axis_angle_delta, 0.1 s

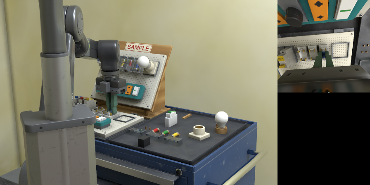R 534 -319 51, 0 0 -100, -84 -54 0, 10. Base. Camera -986 140 547, 90 -34 -26, -36 -93 -2

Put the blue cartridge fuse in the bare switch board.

position: -0.1 0.2 -1.6; rotation: 0.71 0.54 0.44 0.1; gripper: 0.0
base: 0.0 0.0 0.0
